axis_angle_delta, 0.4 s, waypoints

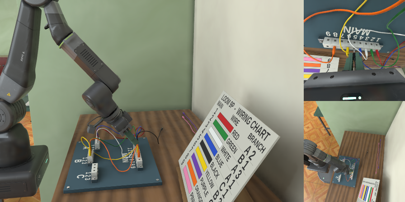R 512 -53 77, 56 14 -82, -26 96 -1, 7. Base. Camera 428 -1018 479, 15 96 -25, 99 -16 -1

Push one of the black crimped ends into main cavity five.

position: 0.0 0.0 -0.1; rotation: 0.37 0.74 -0.56 0.9; gripper: 0.0
base: 0.0 0.0 0.0
